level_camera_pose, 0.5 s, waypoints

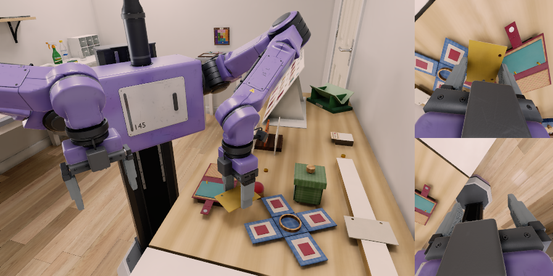R -221 325 404, 0 100 0, -85 0 -52, 94. L 53 425 496, 0 100 0, -50 0 87, 65. Base. Camera 1303, -2 47 88, 100 5 0
R445581351500600500415500448094 L513606374500600500450500587065 B500500500

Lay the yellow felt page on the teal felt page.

L502607389500600500513500599061
